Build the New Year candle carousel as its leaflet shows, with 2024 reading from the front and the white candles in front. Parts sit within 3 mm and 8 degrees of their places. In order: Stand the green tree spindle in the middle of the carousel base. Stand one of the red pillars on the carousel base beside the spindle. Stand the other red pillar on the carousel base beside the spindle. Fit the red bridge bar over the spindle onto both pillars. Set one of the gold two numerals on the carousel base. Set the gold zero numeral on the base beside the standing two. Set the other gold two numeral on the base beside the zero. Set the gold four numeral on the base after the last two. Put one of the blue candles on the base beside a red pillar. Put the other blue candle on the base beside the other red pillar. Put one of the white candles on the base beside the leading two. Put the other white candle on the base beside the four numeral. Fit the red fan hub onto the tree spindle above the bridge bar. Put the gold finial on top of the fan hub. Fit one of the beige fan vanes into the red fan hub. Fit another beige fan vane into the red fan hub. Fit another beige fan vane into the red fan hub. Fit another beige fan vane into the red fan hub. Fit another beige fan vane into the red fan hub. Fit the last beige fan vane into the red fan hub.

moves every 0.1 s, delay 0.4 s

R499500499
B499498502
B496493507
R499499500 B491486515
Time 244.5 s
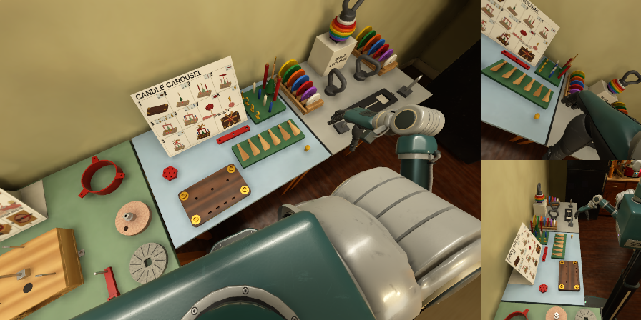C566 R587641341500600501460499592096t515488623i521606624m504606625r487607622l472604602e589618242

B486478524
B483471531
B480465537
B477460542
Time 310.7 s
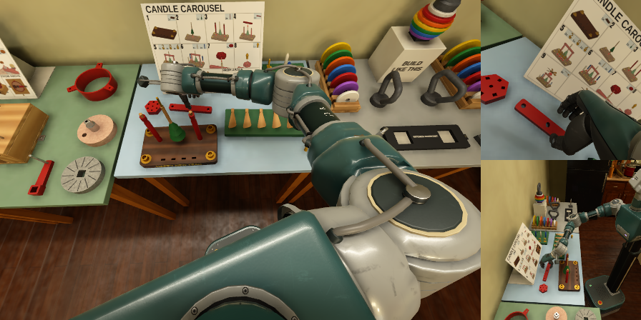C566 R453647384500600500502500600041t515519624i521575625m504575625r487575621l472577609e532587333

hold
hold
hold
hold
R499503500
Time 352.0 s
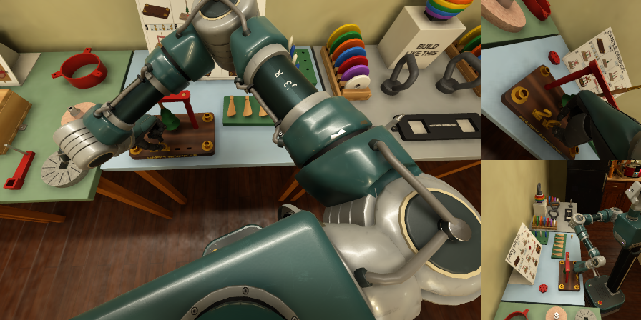C566 R441625325531595506490497599004t515533624i516561625m506544574r490540566l478539559e498549330

R500491499
R501481499t500499500i500501500
R507466501500498499500
R517455504500495498500
R534447509501490497500t500499500e539461511
R548446514503486496500e556452511
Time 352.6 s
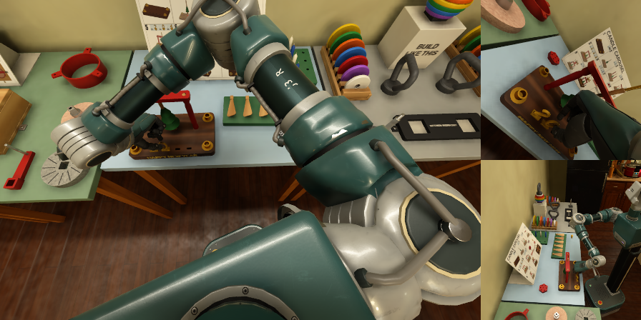C566 R442620325531595506490497599005t515532624i516562625m506544574r490540566l478539559e498547331

R557445518503484496500e568443504
R559446521503483495500e579449498
R557445523503482495500e586463492
R555447525504482495500e590478487
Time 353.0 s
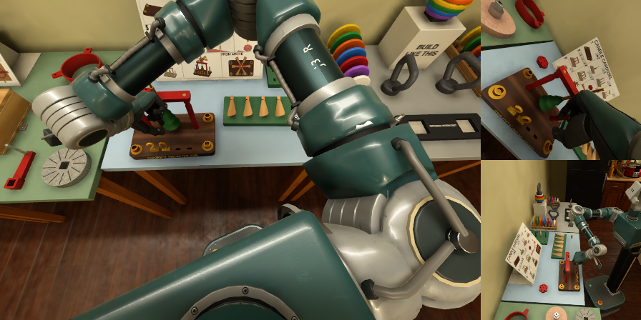C566 R454601328533594512478496597006t515531624i516562625m506544574r490540566l478539559e514533335

R552446528505482495500e591489480
R549447530505482496500e588503476
R546453532505482496500e582519475
R545462535505482496500e573528473
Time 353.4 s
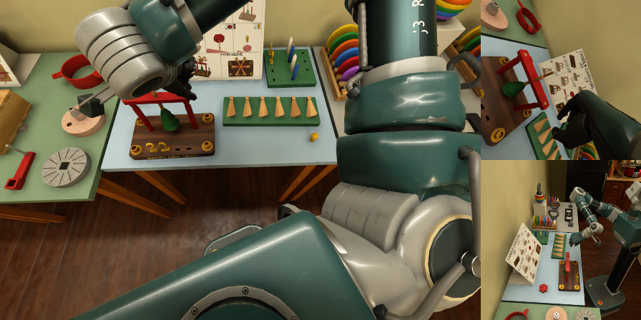C566 R477579338534591525453494588007t515531624i516562625m506544574r490540566l478539559e548516332

R543477537505482496500e564534472
R541491539505482497500e556537471
R538504541506481498500
R536514544506481498500
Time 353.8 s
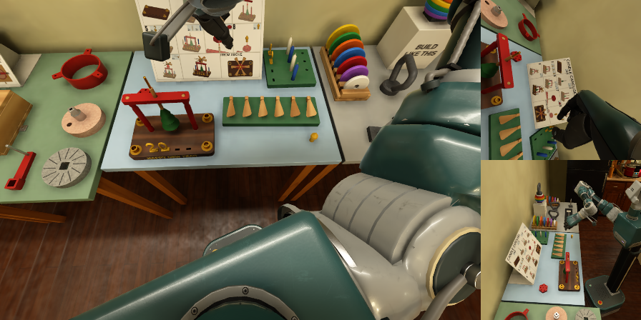C566 R499558355530586541430490571007t515531624i516562625m506544574r490540566l478539559e581521322

R534529546506481499500
R532542548506482499500
R530551550507482500500
R526553551506482500500
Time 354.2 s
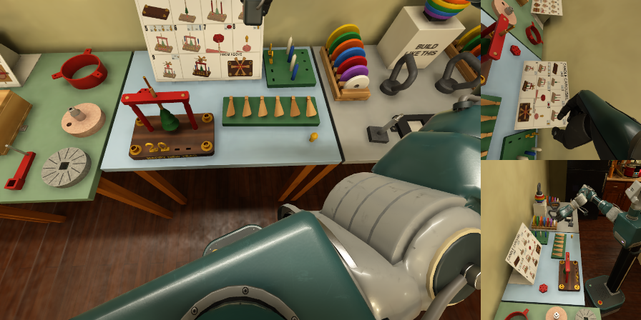C566 R515561373520582554414488549007t515531624i516562625m506544574r490540566l478539559e600537311

R521547546505484501500
R515538540505486501500
R512532535505488501500
R510532535505489501500
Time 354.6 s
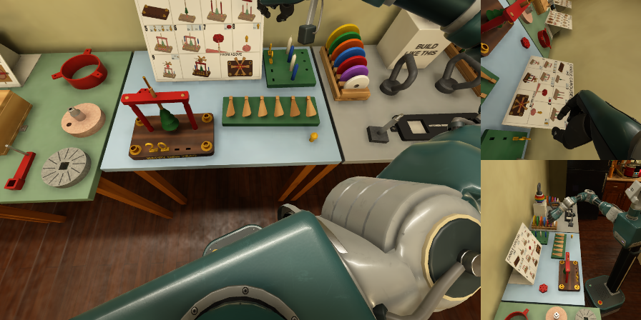C566 R527581395506577564404486525007t515531624i516562625m506544574r490540566l478539559e607548304

R510533535504489501500
R509533535504489501500
R507537532504490501500
R505543528504491501500e474540521
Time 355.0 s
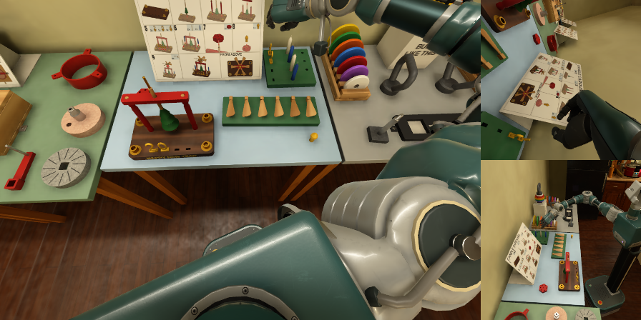C566 R532595411494573568402484508007t515531624i516562625m506544574r490540566l478539559e603550309

R503542519503494501500e477541515
R502535507e485531508
R500518500e493517502
R500507497
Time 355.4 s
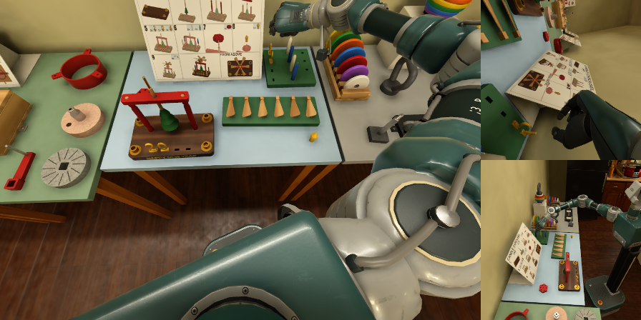C566 R535612424484570570402483494007t515531624i516562625m506544574r490540566l478539559e594561318

hold
hold
hold
hold
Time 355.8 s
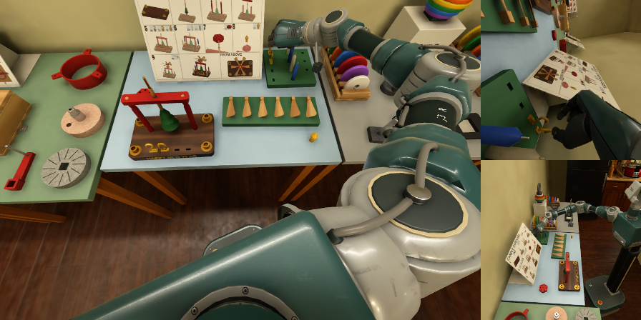C566 R536619425483569570402483493007t515531624i516562625m506544574r490540566l478539559e591569319

hold
R499498498
hold
hold
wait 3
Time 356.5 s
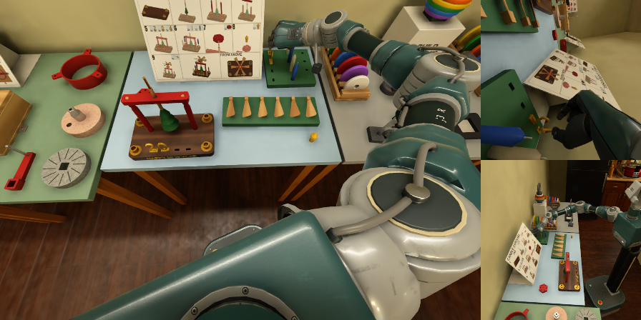C566 R536619425483569570402483493007t515531624i516562625m506544574r490540566l478539559e591569320

hold
R499499498
hold
R499498498
R499498498
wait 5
R497500499500498500500
R494501500500496501500
R495508500e490514506
R498514499500498500500t500502500i500499500e491517503
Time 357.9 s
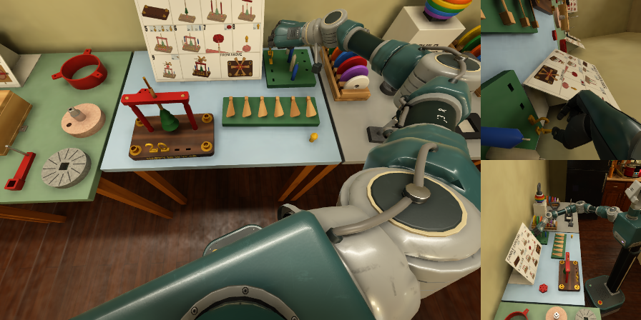C566 R536619425483569570402483493007t515531624i516562625m506544574r490540566l478539559e591569319

R500516498m500500499e493515500
R500511499m500500498r500500499l501500499e493513501
R499506498i500501500m500499500r499500500l501500500e496508500
Rt500501500i500499500m500499499r500500499l500500499
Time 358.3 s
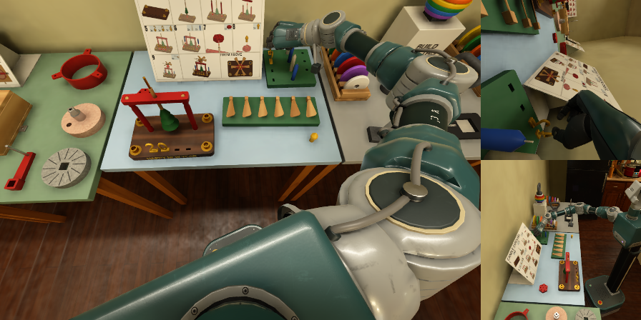C566 R534624425480570569402482489006t515532624i516561625m506544574r490540566l478539559e588573320

Rt499500500m500500501r500500501l500500501
R500498499t500501500i499500500m499500500r501500500l500499500
Rt500501500i500500501m500500501r500500501l500500501
Rt500504500i500497500
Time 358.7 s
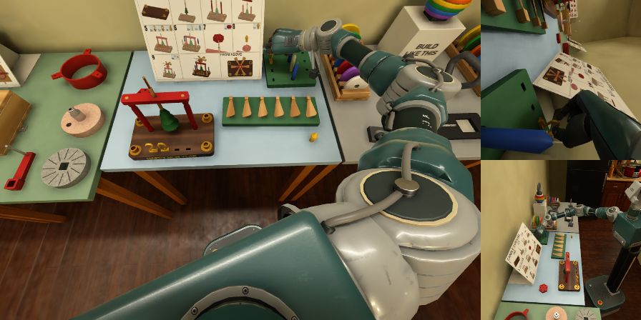C566 R534626425480570569402483489004t515533624i516561625m506543574r490540565l479539559e587576320

Rt500504500i500496500
Rt500504500i501495500
Rt500504500i501496500
Rt500504500i501495500
Rt500501499i500498499m500500499r500500499l501500499
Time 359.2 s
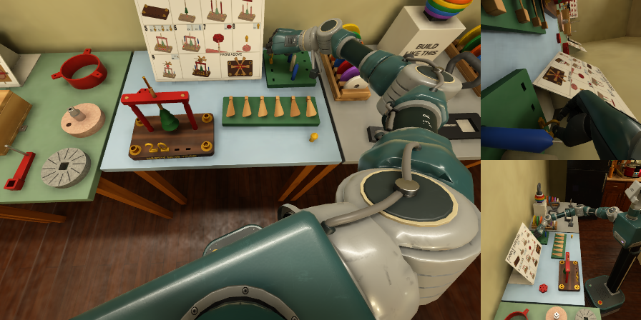C566 R534626425480570569402483489000t515537624i516558625m507543574r490540566l478539560e587576320

Rm500500498r500500498l501500498
hold
Rm500500498r500500498
hold
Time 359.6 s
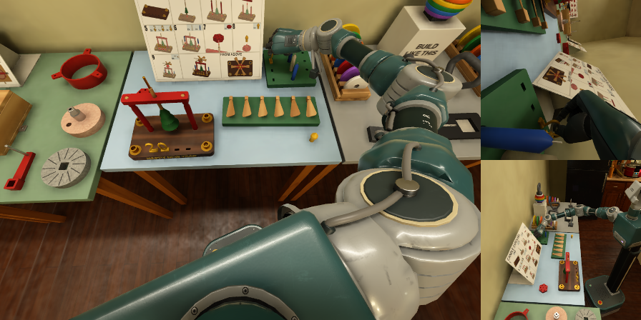C566 R534626425480570569402483489000t515538624i516556626m507543574r490540566l479539559e587576320

hold
R499490499
R499479497
R497463491500498500500
R495453481500494500500
R489451465500487500500
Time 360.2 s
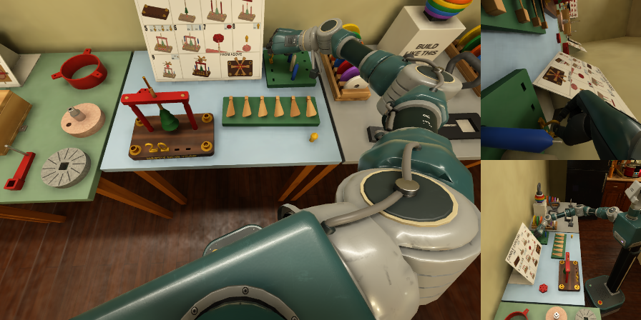C566 R534625425480570569402483489000t515537624i516556625m507543572r490540564l479539558e587575320

R484459450500482500500e522479484
R479474442500479500500
R477488440500477500500
R473498441500476500500
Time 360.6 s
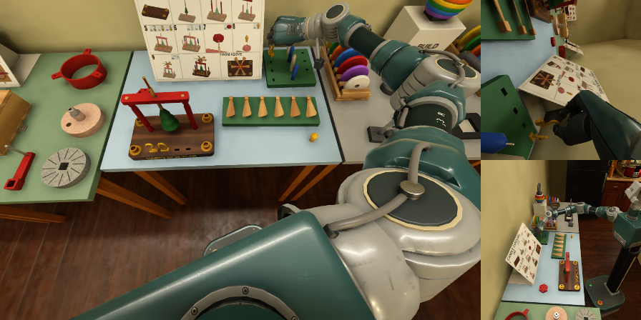C566 R533610420476570568403482484000t515537624i516556625m507543571r490540564l479539558e594568317

R471499443500476500500
R469500444500476500500
R468499445500476501500
R465500447500476501500
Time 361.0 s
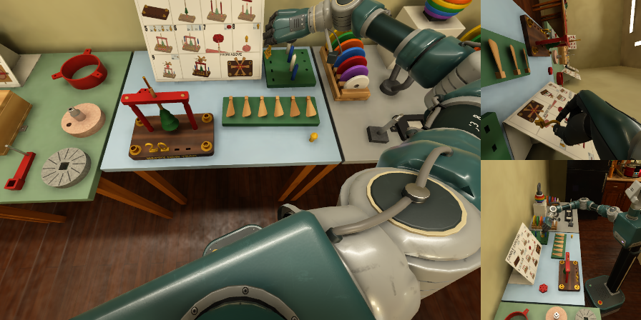C566 R523601397458570558412483456000t515537624i516556625m507543571r490540564l479539558e601563311

R463500449500476500500e490503511
R461500451500476500500
R459498452500477500500
R457499453500477500500
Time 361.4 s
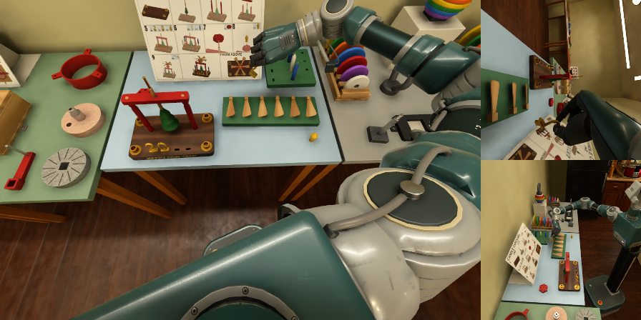C566 R508602372439569539434484426000t515537624i516556625m507543571r490540564l479539558e601565311

R456500455500477500500
R453506457500476500500e463514526
R451515459500477500500e456516527
R450530461500478500500e450522524
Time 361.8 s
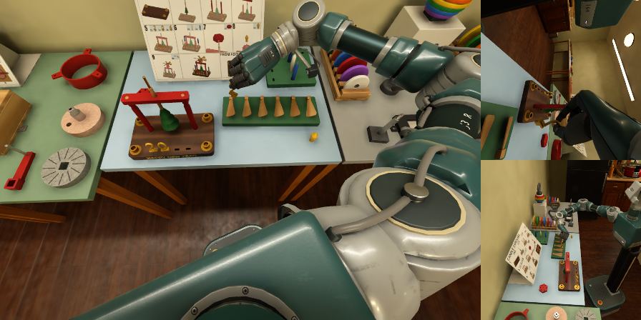C566 R491601351430570517462484409000t515537624i516556625m507543571r490540564l479539558e594568317

R453541464500479500500e448527519
R463537472500484501500e456523512
R476526482500490501500
R489513491
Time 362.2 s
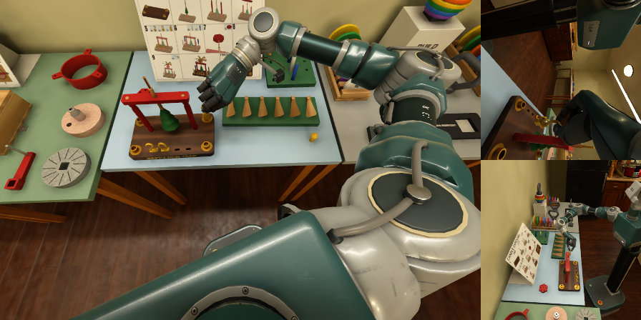C566 R474606336428570496490484402000t515537624i516556625m507543571r490540564l479539558e576575328

hold
R500500499501500500500
hold
hold
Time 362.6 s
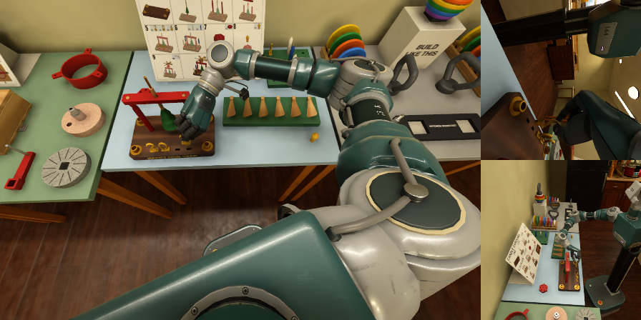C566 R460620325430569481510484402000t515537624i516556625m507543571r490540564l479539558e563582331

hold
hold
hold
R499500500
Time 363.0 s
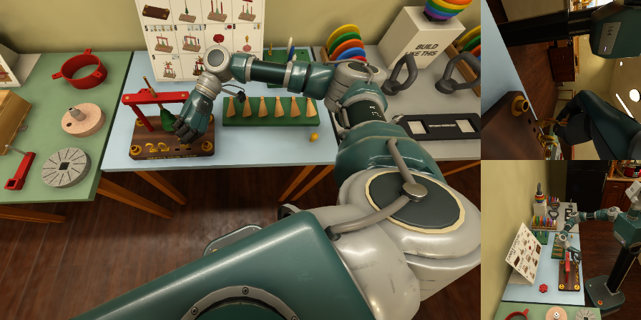C566 R460620325430569482511485402000t515537624i516556625m507543571r490540564l479539558e563582331

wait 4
R500500499
hold
hold
R501503499500499498500
R503506499500499497500
R503506499500499497500
R502505499
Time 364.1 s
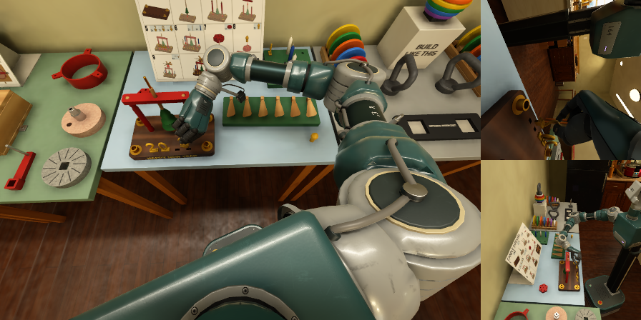C566 R460621326430569482510485402000t515537624i516556625m507543571r490540564l479539558e563582332

R500505499
R499506499
Rt501502500l500500499
Rt500501500
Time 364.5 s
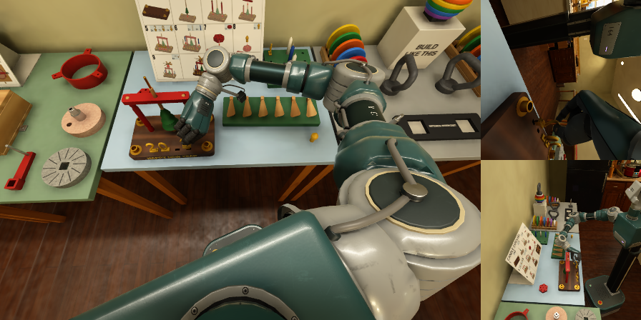C566 R461623326433572481511484402000t515537624i516556625m507543571r490540564l479539558e562583332

hold
Rt500502501i500497501m500500503r500500503l500500502
Rt500503501
Rt500504500i501496499
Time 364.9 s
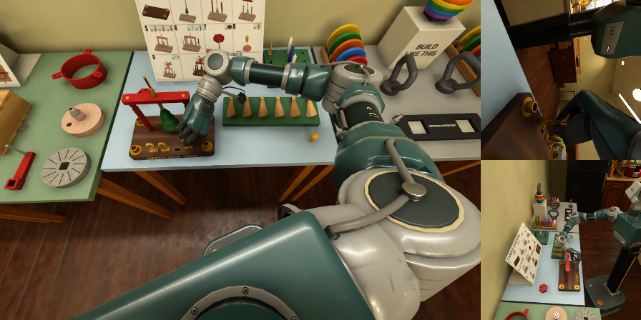C566 R461625326433572481511484402000t515539624i516555625m507543571r490540564l479539557e562583331

Rt500502499r500501500
Rm500500498r500500498l500500499
Rr500500498
R500498498m500500498
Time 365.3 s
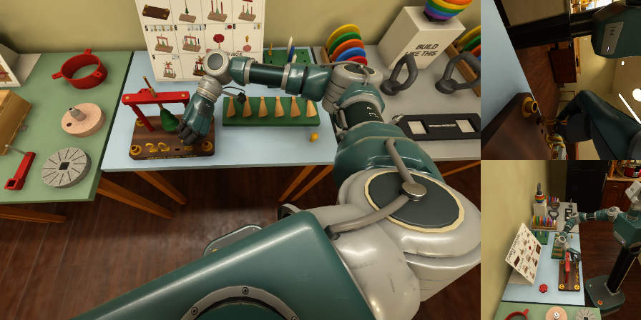C566 R461625326433572481511484402000t515539625i516554626m507543574r490540566l479539559e562583331

R500497498
R500497499
hold
hold
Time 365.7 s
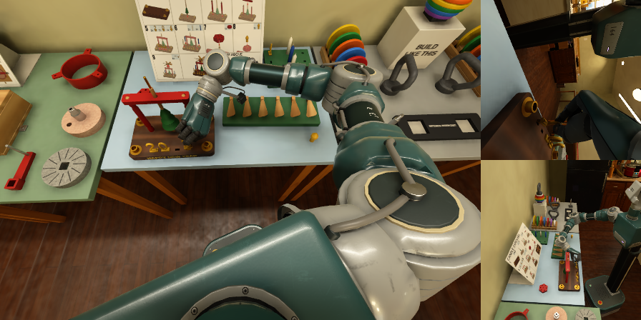C566 R461625326433572481511484402000t515537625i517550625m507543572r490540565l478539558e562583331

hold
hold
hold
hold
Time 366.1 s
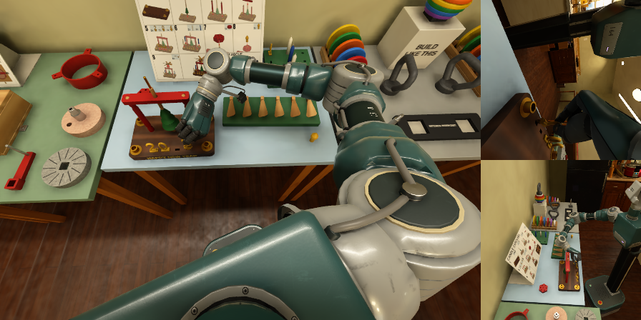C566 R461624326433572481511484402000t515537625i517550625m507543572r490540564l478539558e562583331

Rt502510497i500498499m500500498r500501498l501500498
Rt502511497i500497499m500500497r500500497
Rm500500497l501501498
Rt502509497m500500497r500500497l500500498
Rm500500497l500500498
hold
Rm500501498r500501498l500501498
hold
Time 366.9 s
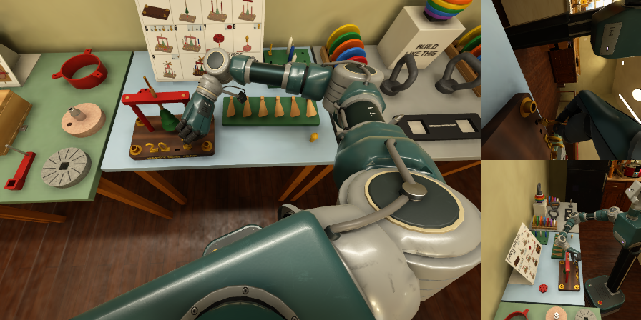C566 R461624326433572481511484402000t515539625i517550625m507543569r490540562l479540556e562583331

hold
R498497498m500500499r499501499l500501499
R497495498501502500500
R493496497502506500500
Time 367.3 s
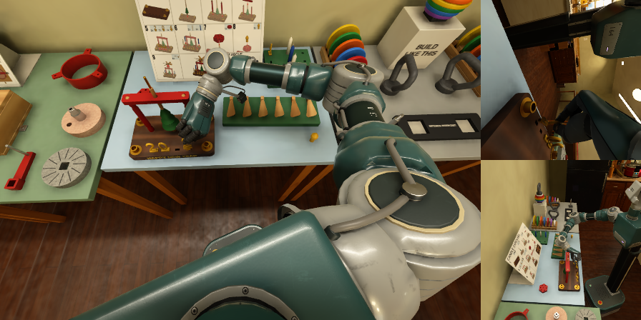C566 R461624326433572481511484402000t515539624i517550625m507545565r491541558l479541553e562583331

R490498496504509500500
R488499495505511500500
R487499496506511500500e505495500
R487501496506511499500e503494501
R487501496505511499500e502495501
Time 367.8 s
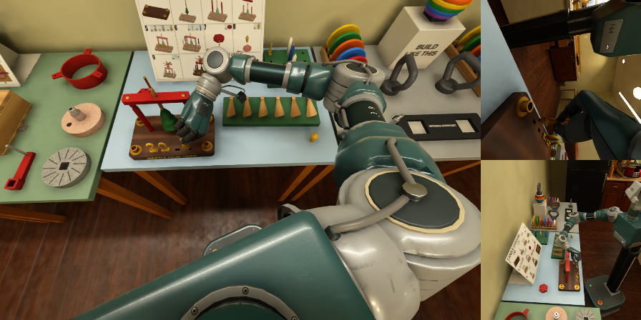C566 R459623326432572486506486401000t515539624i517550625m507544565r490542558l478541552e563583331

R491504496503508500500
R495504497502504500500
R498503498
hold
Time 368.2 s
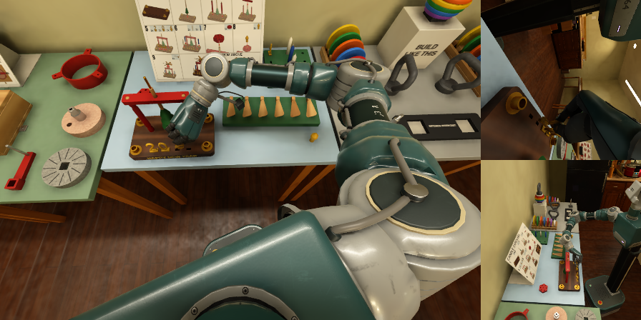C566 R454623325432573504488495401000t515539624i517551625m507544565r490542558l478541552e564581332

hold
hold
hold
hold
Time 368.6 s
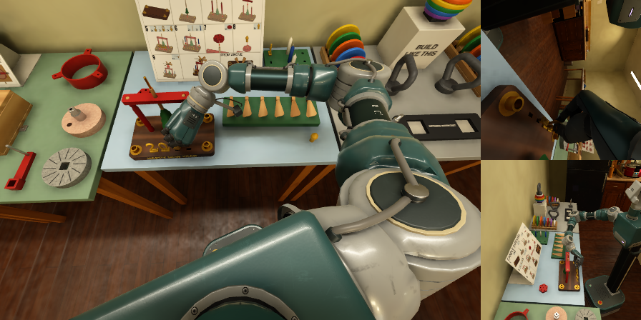C566 R452624325432573508485496401000t515539624i517551625m507544565r490542558l478541552e564581332

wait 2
R499502499501498500500
R498503499501497500500
R498504499
R499504498
R500505498
R500504498
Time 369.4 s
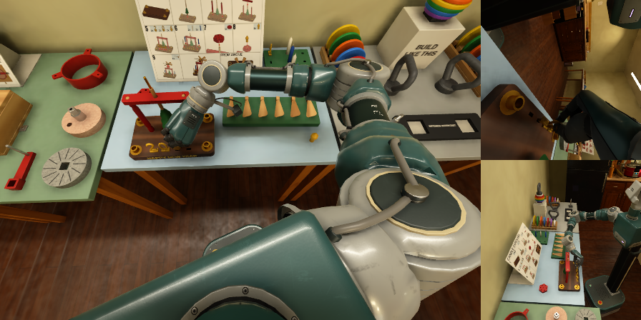C566 R452625325432573507487497401000t516539624i517551625m507544565r490542558l478541552e563581332

R500503499
hold
hold
hold
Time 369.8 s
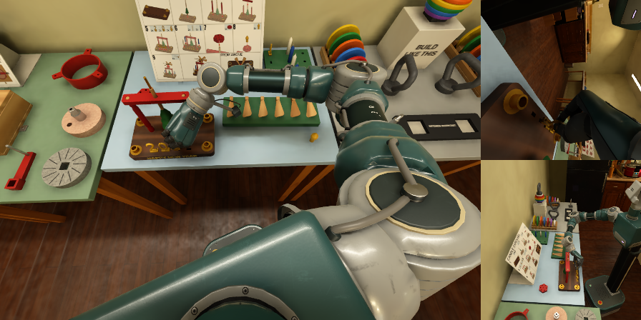C566 R452627325432573507487497401000t515541624i517550625m507544565r490542558l478541552e563582332

hold
R499498499
R500496499500499500500
R502495499499499503500
R504496500498499506500t501504499i500499500m500500501l501500501
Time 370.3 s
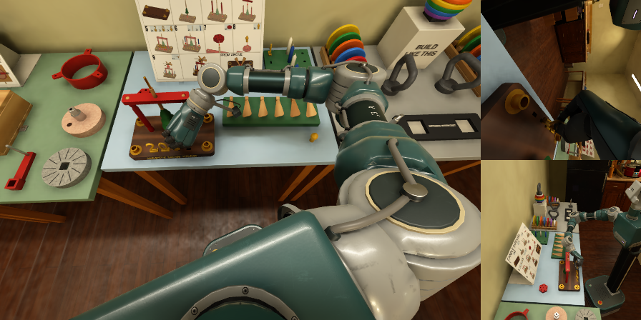C566 R452627325432573507487497401000t515541624i517550625m507544565r490542558l478541552e563582331

R506498501498499508500r500500501l501499501
R505500501498499508500t501505498m500500502
R503500500498500505500t501505499i501497499
R501500499
